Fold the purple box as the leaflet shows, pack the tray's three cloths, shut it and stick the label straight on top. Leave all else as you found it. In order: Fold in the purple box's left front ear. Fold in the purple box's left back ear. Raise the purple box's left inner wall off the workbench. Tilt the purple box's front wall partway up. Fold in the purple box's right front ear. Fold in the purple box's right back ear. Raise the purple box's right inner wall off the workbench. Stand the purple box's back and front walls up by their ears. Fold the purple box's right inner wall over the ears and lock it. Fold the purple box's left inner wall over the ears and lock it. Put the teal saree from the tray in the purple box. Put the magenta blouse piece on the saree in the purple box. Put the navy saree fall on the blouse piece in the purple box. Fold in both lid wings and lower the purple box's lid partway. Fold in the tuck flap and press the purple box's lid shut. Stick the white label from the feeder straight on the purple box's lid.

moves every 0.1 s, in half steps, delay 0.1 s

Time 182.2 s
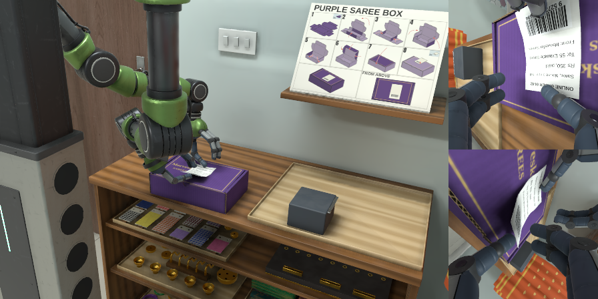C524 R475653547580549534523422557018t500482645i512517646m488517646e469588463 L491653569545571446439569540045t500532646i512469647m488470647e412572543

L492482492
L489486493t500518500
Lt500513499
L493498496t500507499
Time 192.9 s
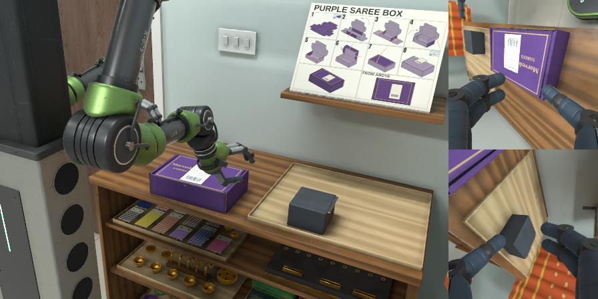C524 R516635517572550549542413528044t500469645i512530646m488530646e448574418 L441630579564571470436570531045t500532646i512469647m488470647e373588518

hold
hold
hold
hold
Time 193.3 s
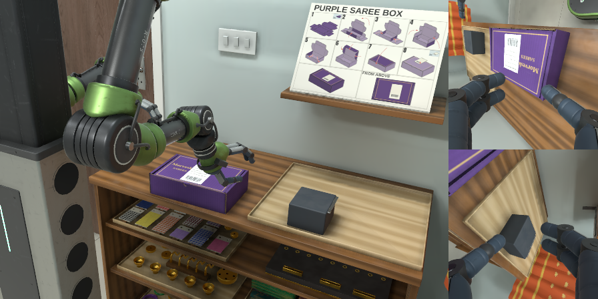C524 R516635517572550549542413528044t500469645i512530646m488530646e448574418 L441630579564571470436570531045t500532646i512469647m488470647e373588518

done
